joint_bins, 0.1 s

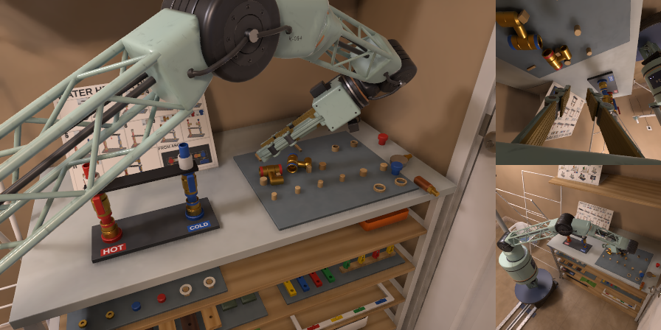R joints 26 63 53 35 103 -126, 880 -214 144, -25 74 -62, -97 -18 17, 43. Torso joints 11. Base. Camera 137 -496 623, 75 35 -55, 40 -92 -4

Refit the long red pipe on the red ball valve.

129 123 138 131 127 148 55 128 128 128 128
